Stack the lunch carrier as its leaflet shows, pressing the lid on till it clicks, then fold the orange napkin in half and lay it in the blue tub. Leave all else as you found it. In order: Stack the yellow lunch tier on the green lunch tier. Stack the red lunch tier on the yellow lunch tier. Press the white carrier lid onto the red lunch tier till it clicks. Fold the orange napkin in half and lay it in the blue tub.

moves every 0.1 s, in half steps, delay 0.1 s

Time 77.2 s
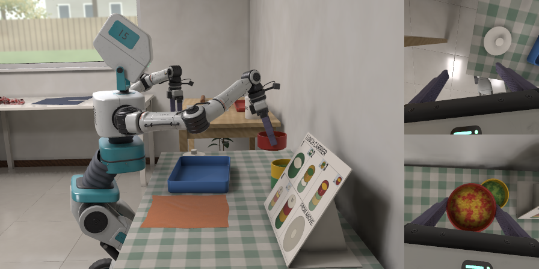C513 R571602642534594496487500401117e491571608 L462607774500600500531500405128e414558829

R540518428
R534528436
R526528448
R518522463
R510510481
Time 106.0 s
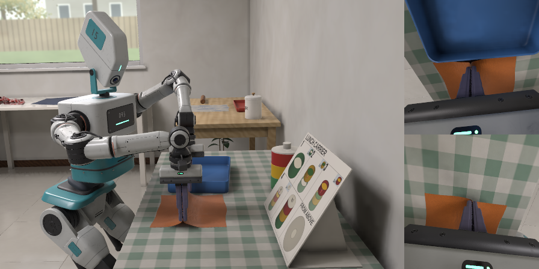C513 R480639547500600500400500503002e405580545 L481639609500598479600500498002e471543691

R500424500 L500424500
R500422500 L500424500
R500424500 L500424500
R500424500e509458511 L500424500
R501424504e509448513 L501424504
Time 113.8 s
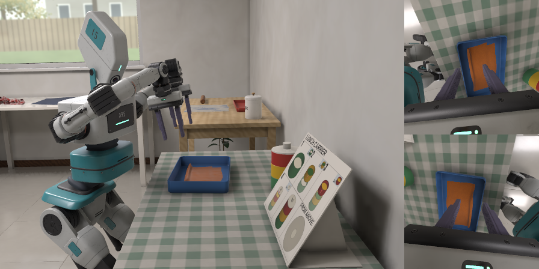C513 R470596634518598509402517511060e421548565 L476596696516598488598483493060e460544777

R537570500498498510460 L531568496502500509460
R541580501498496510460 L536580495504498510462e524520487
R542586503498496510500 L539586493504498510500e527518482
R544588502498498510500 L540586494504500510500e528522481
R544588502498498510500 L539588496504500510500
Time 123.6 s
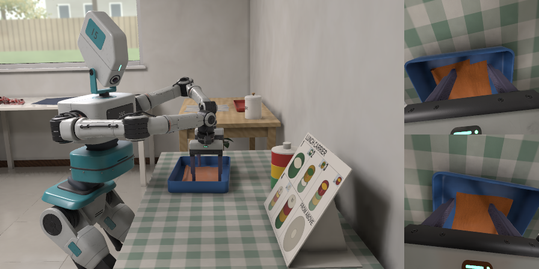C513 R502643636500600505400499507087e442574588 L505643694499600495600501493083e477559764

R524506497500500500466 L524506497
R517508498 L517506498
hold
R503500500
L500502500
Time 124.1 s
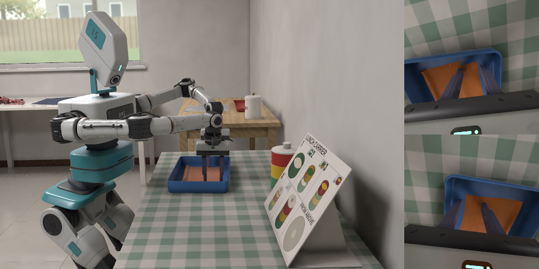C513 R506644635499600506400499507042e443575592 L510644693499600495600501493046e478559762

hold
hold
hold
R503506500 L500504500
R504510499 L500510500
R503510500 L500510500
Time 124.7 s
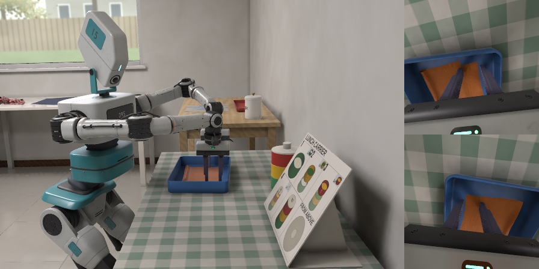C513 R507645635499600505400499507042e443575592 L510645693499600495600501493046e478560762

R500506500500500500490 L500506500500500500489
R498504501
R500504503500500500480 L500504503500500500478
hold
R500502503500500500461 L503504503500500500490
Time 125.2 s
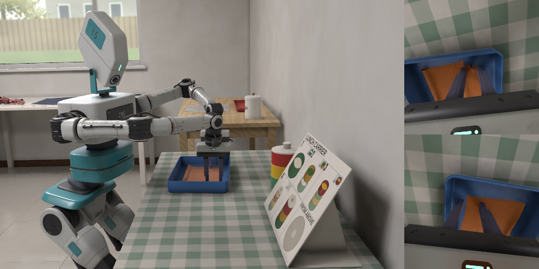C513 R507645635500600505400499507028e443575592 L510645694499600495600501493025e478560762

L501504502500500500490
R502504499 L500504500500500500493
L500504500500500500493
L500504500500500500493
hold
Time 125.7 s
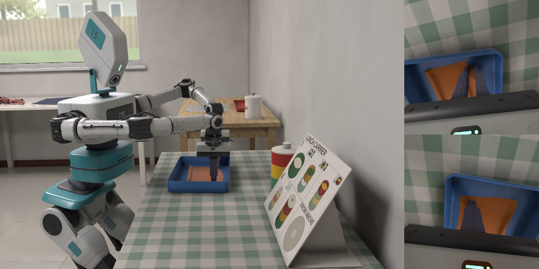C513 R507645636500600505400499507000e443575592 L510645694498600495600501493006e478560762

L500504500500500500495
hold
hold
L501504502
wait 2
R493504498 L494504502
R486504499 L487504503
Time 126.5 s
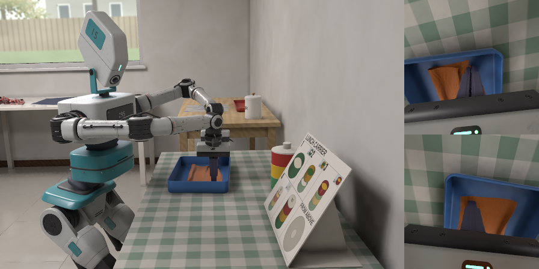C513 R506645636500600506400499507000e443575592 L510645694498600495600501493002e478560762

R482504500 L481504503
R483502499498500501500 L481504503
R489494499497500503500 L490504504500500500500
R496486498496500501539 L497504503498500501500
R506484498494500500500
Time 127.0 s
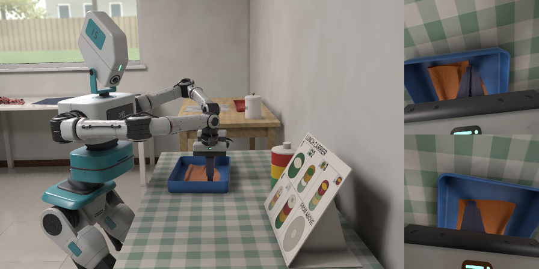C513 R503644636499600504400499507000e442574590 L507645694498600494600501493002e477560764

R514490495493500501500
R518498493
R516502494
R510506494
R504508499
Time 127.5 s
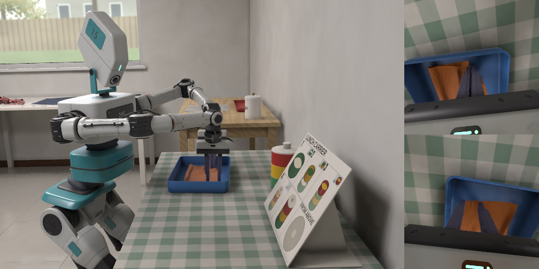C513 R506643634499600500400499507039e444573594 L507645694498600494600501493002e477560764

R501508502
hold
R500500500
hold
R500500500 L498504501499500498500
R505500509 L498504501494500500500
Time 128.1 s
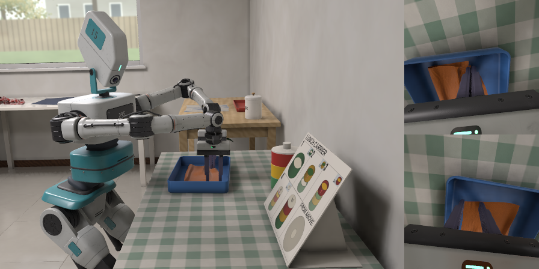C513 R507644634499600500400499507039e444574594 L507645694499600494600501493002e477560765

R509502516501500502500 L498504501492500499500
R506506513
R501510504 L498504501498500501500
R500510500
R500506500500500500490
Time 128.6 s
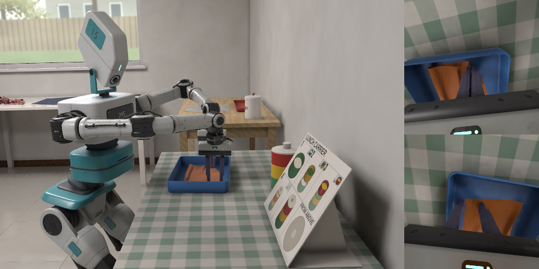C513 R508645636498600501400498507039e445575598 L507645694499599490600501494002e476561767

hold
R497504500500500500490
R496504501
R493504501
R490504501500500500490
R487504501500500500490
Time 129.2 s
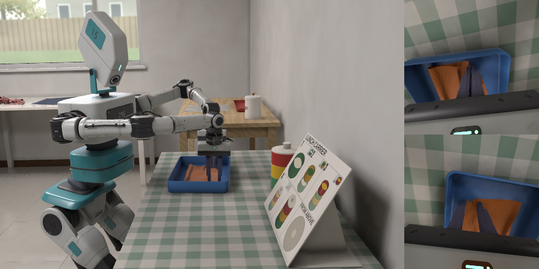C513 R507646637498600501400498507020e444575596 L506645694498599490600501494002e476561767

R484504500500500500490
R482504500500500500491
R487504501500500500495
hold
R500504500500500503495
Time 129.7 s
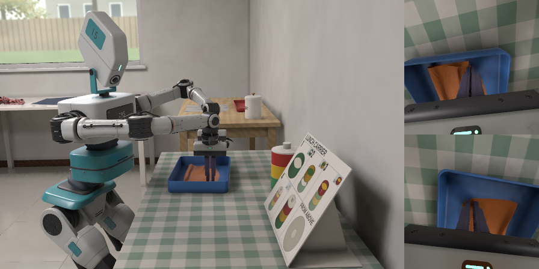C513 R503646637499600501400499507010e443574592 L506645694498599490600501494002e476561767

hold
R500504500500500500500
hold
hold
hold
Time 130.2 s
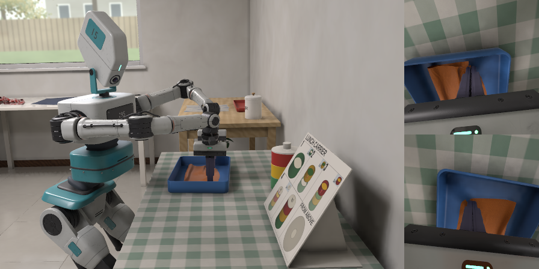C513 R503646637498600501400498507000e443575593 L506645694498599490600501494002e476561767

hold
R502492499503500500500
R500480500506500498540
R491480505506500498540e494486481
R484488509506500500540e493488482
R484496509503500500540 Le499496498
R485500508500500500540
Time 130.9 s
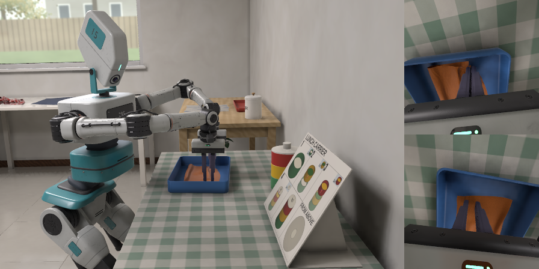C513 R501642638499600505400499507040e442572589 L506645694498599490600501494002e476561767

R491506505500500500532
R498512501
R500510500
hold
hold
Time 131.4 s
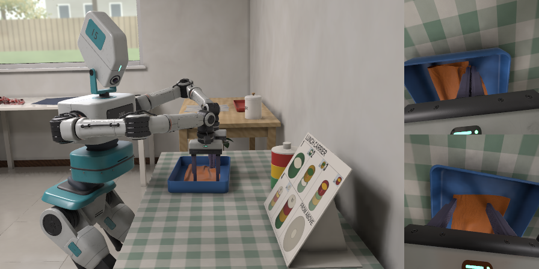C513 R499644639499600505400499507080e442573588 L506645694498599490600501494002e476560767

R504506499
R509512498
R507512499
R503510500500500500491
R498506501
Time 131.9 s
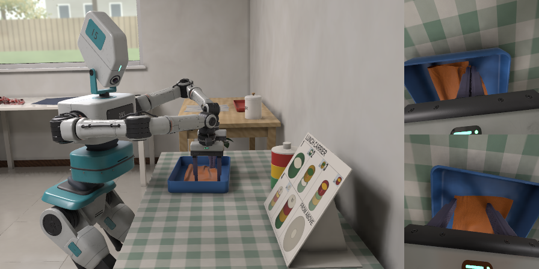C513 R500645639499600505400499507080e442574589 L506645694498599490600501494002e476560767

R497504500500500500490
R494504500
R493504501501500502490
R490504501501500502490
R490504501500500500490
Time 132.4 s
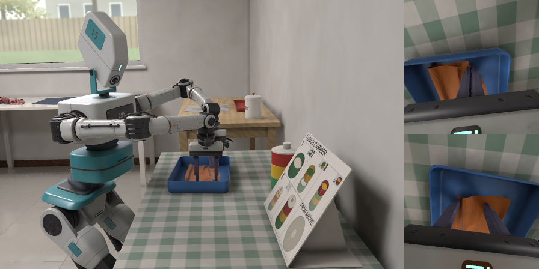C513 R499645639499600506400499507060e442574588 L506645694498599490600501494002e476560767

R490504501
R490504501
hold
R497504500
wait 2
R499500498499500511500
